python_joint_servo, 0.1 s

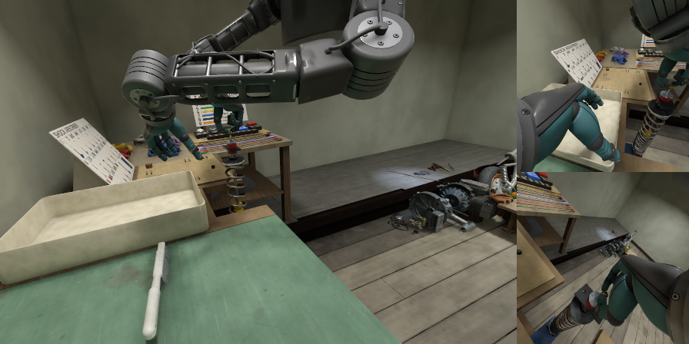R joints 60 15 -91 92 93 -102 -120, 319 -20 1029, 0 0 -100, -94 -34 0, 3, tips 18 33 107, 19 56 108, 6 45 63, -11 43 55. L joints 28 32 -35 84 84 -75 -29, 480 128 1032, -43 -25 -87, -51 86 0, 91, tips 15 6 124, 21 -99 125, 4 -100 125, -13 -99 121. Torso joints 572. Base. Camera 517 737 1182, -33 -88 -35, -93 37 -7
right.servo_j([1.051, 0.266, -1.591, 1.603, 1.615, -1.779, -2.093])
right.gripper.move(0.003)
right.move_thumb(0.018, 0.033, 0.107)
right.move_index(0.019, 0.056, 0.108)
right.move_middle(0.006, 0.045, 0.063)
right.move_ring(-0.011, 0.043, 0.055)
left.servo_j([0.483, 0.563, -0.611, 1.470, 1.470, -1.314, -0.508])
left.gripper.move(0.091)
left.move_thumb(0.015, 0.006, 0.124)
left.move_index(0.021, -0.099, 0.125)
left.move_middle(0.004, -0.100, 0.125)
left.move_ring(-0.013, -0.099, 0.121)
torso.move(0.572)
base.move(0.000, 0.000, 0.000)

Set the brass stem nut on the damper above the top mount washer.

right.servo_j([1.048, 0.264, -1.593, 1.597, 1.610, -1.776, -2.097])
right.gripper.move(0.000)
right.move_thumb(0.017, 0.037, 0.104)
right.move_index(0.021, 0.045, 0.101)
right.move_middle(0.006, 0.044, 0.063)
left.move_index(0.021, -0.100, 0.125)
left.move_ring(-0.013, -0.099, 0.122)
